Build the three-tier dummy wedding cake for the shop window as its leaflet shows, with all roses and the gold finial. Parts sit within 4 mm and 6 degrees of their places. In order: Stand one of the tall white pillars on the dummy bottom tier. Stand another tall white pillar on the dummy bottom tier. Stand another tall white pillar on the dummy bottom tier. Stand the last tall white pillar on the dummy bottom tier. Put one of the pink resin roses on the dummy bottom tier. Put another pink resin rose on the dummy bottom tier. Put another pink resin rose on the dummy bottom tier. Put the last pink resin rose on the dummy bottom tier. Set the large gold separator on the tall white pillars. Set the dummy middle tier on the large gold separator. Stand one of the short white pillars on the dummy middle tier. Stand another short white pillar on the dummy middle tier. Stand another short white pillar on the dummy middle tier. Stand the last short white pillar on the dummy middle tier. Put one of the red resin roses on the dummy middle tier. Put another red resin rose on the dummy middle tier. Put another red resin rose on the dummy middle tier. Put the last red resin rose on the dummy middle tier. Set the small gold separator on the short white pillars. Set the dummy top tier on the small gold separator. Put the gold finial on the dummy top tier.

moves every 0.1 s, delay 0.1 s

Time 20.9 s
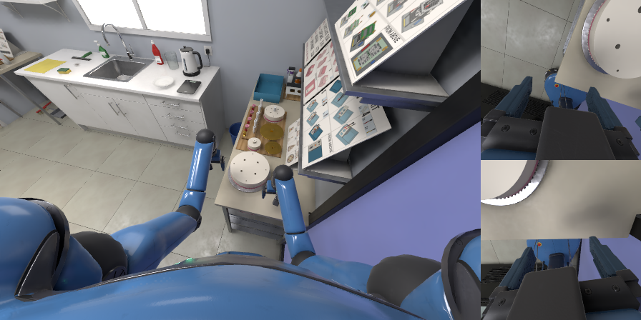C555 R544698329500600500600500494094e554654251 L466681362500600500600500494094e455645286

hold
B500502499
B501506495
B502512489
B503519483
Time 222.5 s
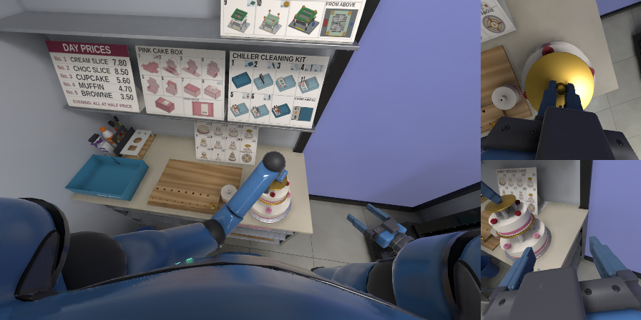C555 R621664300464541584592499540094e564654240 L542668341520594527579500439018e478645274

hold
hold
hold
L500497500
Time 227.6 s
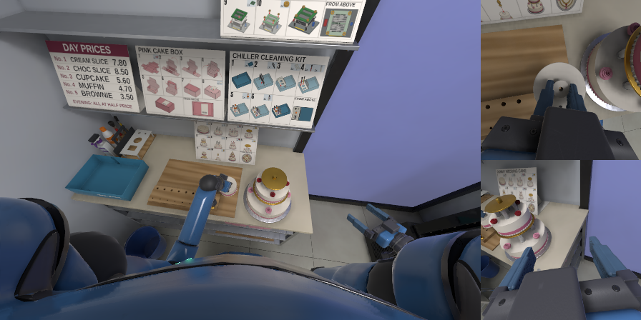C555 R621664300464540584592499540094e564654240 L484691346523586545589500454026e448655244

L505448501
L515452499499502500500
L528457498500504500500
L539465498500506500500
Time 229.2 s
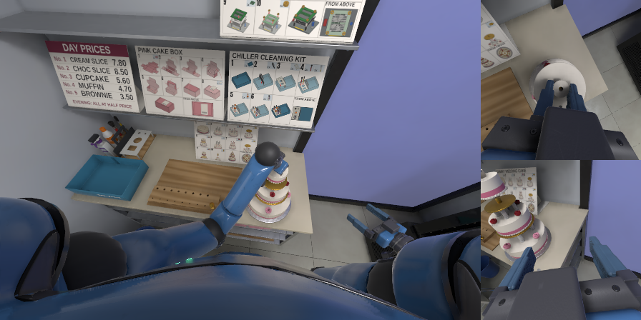C555 R621664300464541584592500540094e564654240 L542647341534587536572501430026e477645275

hold
hold
hold
hold
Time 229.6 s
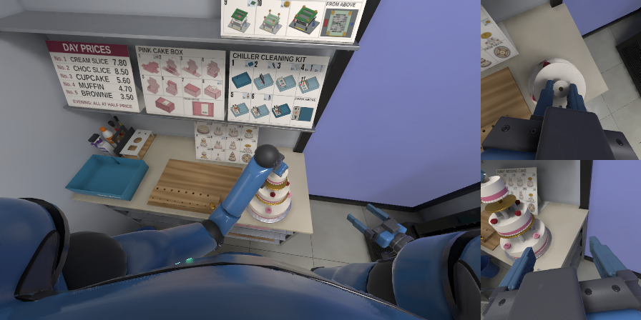C555 R621664300464541584592499540094e565654240 L542649342535586536572500430026e477645274

L500502499
L499504498
L499505499
L499505500
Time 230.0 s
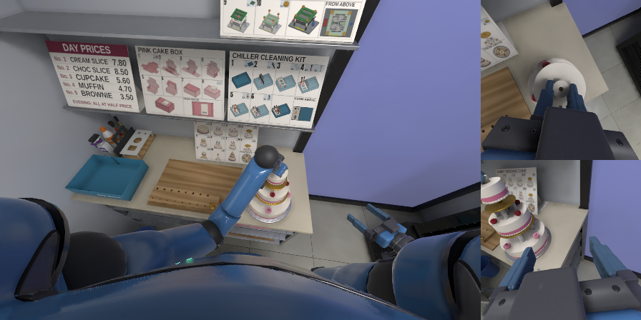C555 R621664300464541584592500540094e564654240 L542650341535587536572500430026e476646274

L500505500
L500505499
L500505499
L500505500
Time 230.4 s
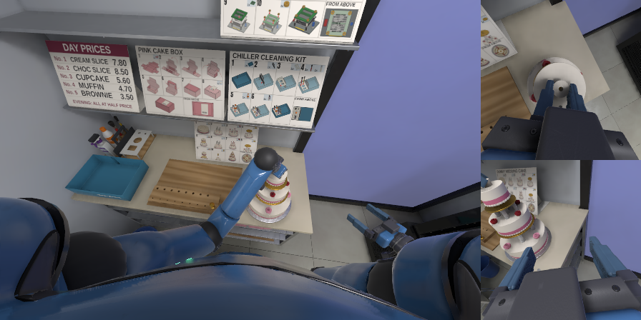C555 R621664300464541584592499540094e564654240 L542653341535587536572500430026e475646273

L500505500
L499505500
hold
hold
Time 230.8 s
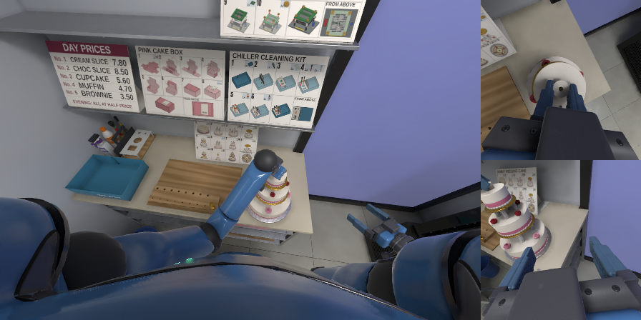C555 R621664300464541584592499540094e564654240 L542655341535586536572500430026e474647272

hold
L500501500500500500514
hold
hold
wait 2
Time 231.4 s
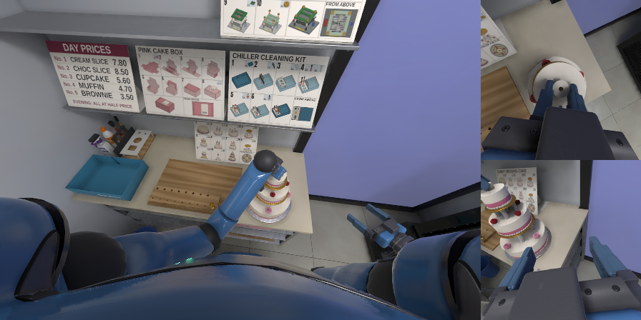C555 R621664300464541584592499540094e564654240 L542655341535586536572500430034e474647272

hold
L500497499
L500491499
L498482499
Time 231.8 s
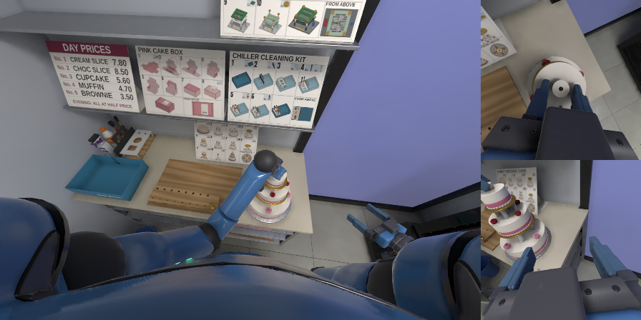C555 R621664300464541584592499540094e564654240 L542655341535586536572500430040e474647272

L492472499
L482476497500498500500
L468499494500495500500
L458520492500494500500
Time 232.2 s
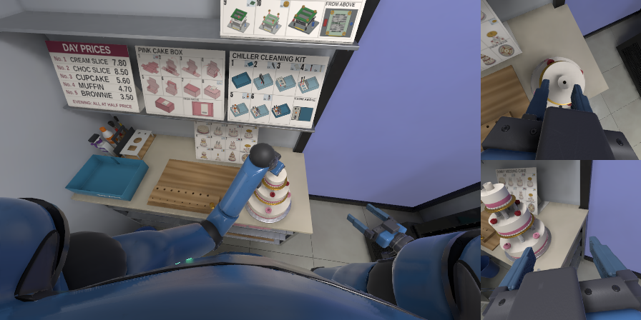C555 R621664300464541584592500540094e564654240 L536646340534586537573500432040e475646274

L456529492500494500500
L457531492500495500500
L458532492500495500500
L459532492500494501500
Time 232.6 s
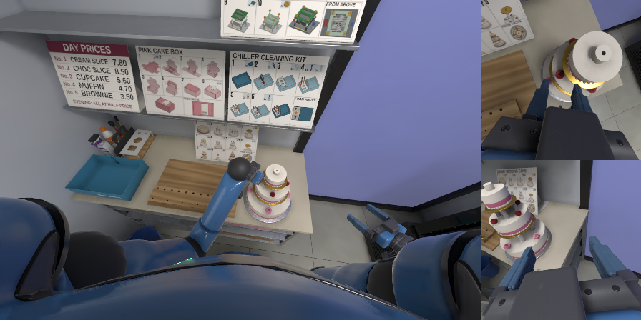C555 R621664300464541584592499540094e565654240 L518659337531586540579500438040e461652262

L459531493500494501500
L458531493500495500500
L458531492500495500500
L458531491500495500500
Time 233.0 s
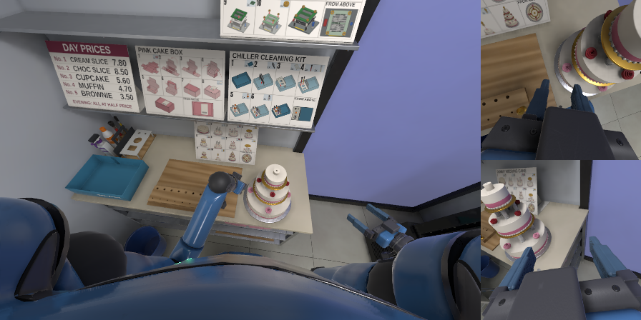C555 R621664300464541584592500540094e564654240 L499672333528586542583500445040e449655246

L458531492500494501500
L458532492500494501500
L458532492500495500500
L459531492500494500500
